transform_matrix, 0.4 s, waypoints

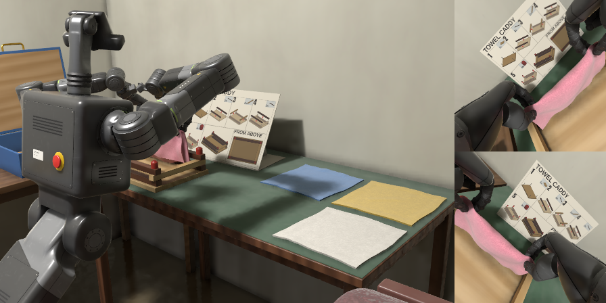R 503 97 918, 0 0 -100, 99 11 0, 2, tips 16 41 123, 23 58 125, 8 58 124, -10 43 56, -22 42 51. L 516 284 908, 0 0 -100, -97 24 1, 2, tips 16 -41 122, 22 -58 125, 5 -57 124, -10 -43 56, -22 -42 51. Base. Camera -674 -1133 1349, 73 62 -29, 64 -77 -3
right matrix: -0.111 0.994 -0.001 0.503 0.994 0.111 0.002 0.097 0.002 -0.001 -1.000 0.918; gripper: 0.002; thumb: 0.016 0.041 0.123; index: 0.023 0.058 0.125; middle: 0.008 0.058 0.124; ring: -0.010 0.043 0.056; little: -0.022 0.042 0.051
left matrix: -0.237 -0.972 -0.005 0.516 -0.972 0.237 0.001 0.284 0.000 0.005 -1.000 0.908; gripper: 0.002; thumb: 0.016 -0.041 0.122; index: 0.022 -0.058 0.125; middle: 0.005 -0.057 0.124; ring: -0.010 -0.043 0.056; little: -0.022 -0.042 0.051
base: 0.000 0.000 0.000

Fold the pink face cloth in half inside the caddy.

right matrix: -0.110 0.994 -0.001 0.505 0.994 0.110 0.002 0.097 0.002 -0.001 -1.000 0.907; gripper: 0.000; thumb: 0.018 0.065 0.111; index: 0.021 0.044 0.119; middle: 0.006 0.046 0.118; ring: -0.010 0.043 0.055; little: -0.021 0.041 0.051
left matrix: -0.236 -0.972 -0.004 0.518 -0.972 0.236 0.002 0.283 -0.001 0.004 -1.000 0.898; gripper: 0.000; thumb: 0.019 -0.063 0.111; index: 0.021 -0.045 0.120; middle: 0.005 -0.045 0.118; ring: -0.010 -0.043 0.057; little: -0.021 -0.042 0.051
